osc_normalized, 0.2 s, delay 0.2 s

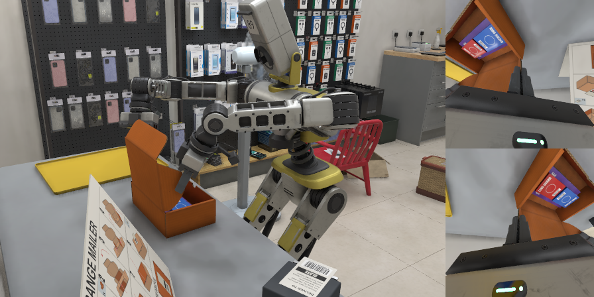R 559 -46 156, 26 37 -89, -74 67 6, 2. L 539 253 157, 31 -32 -90, 64 77 -6, 2. Base. Camera 902 1125 602, -46 -82 -34, -88 48 1

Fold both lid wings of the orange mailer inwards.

[-0.035, 0.045, -0.002, -0.024, -0.005, -0.241, 1.00, -0.022, -0.053, 0.003, 0.015, 0.009, 0.224, 1.00, 0.000, 0.000, 0.000]
